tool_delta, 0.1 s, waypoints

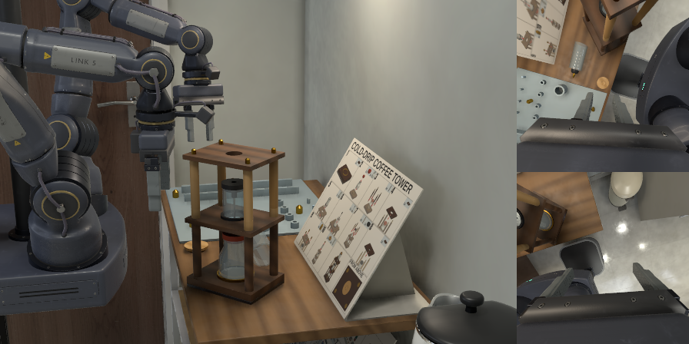R -178 418 1286, 0 100 0, -1 0 -100, 110. L -140 426 1741, 4 98 -20, -91 -5 -40, 36. Base. Camera 712, 0 28 96, 100 1 0

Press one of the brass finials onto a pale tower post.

R500500500500500500500 L435489535497504520500 B500499500
